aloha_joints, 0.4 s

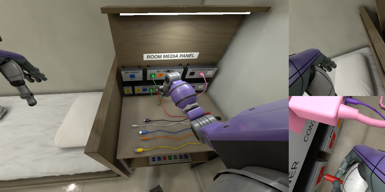R joints 41 27 2 82 25 -85 121, 562 -367 863, 62 45 -64, -25 -66 -71, 0, tips 18 35 107, 18 55 109, 7 46 62, -10 43 55. L joints 98 45 -50 122 63 -107 61, 468 152 1187, 0 0 -100, -100 0 0, 96, tips 15 12 123, 21 -106 124, 4 -106 125, -13 -107 122. Torso joints 484. Base. Head -27 46. Camera 130 -36 1376, 62 -31 -72, -45 -89 0
[1.708, 0.786, -0.869, 2.122, 1.099, -1.873, 1.057, 1.00, 0.015, 0.012, 0.123, 0.021, -0.106, 0.124, 0.004, -0.106, 0.125, -0.013, -0.107, 0.122, 0.713, 0.469, 0.043, 1.426, 0.432, -1.489, 2.116, 0.00, 0.018, 0.035, 0.107, 0.018, 0.055, 0.109, 0.007, 0.046, 0.062, -0.010, 0.043, 0.055, 0.484, 0.000, 0.000, 0.000, -0.467, 0.799]

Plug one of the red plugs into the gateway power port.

[1.708, 0.786, -0.869, 2.122, 1.099, -1.873, 1.057, 1.00, 0.015, 0.012, 0.123, 0.021, -0.106, 0.124, 0.004, -0.106, 0.125, -0.013, -0.107, 0.122, 0.728, 0.468, 0.039, 1.406, 0.433, -1.492, 2.112, 0.00, 0.019, 0.047, 0.101, 0.022, 0.042, 0.102, 0.007, 0.045, 0.062, -0.010, 0.044, 0.055, 0.484, 0.000, 0.000, 0.000, -0.467, 0.799]
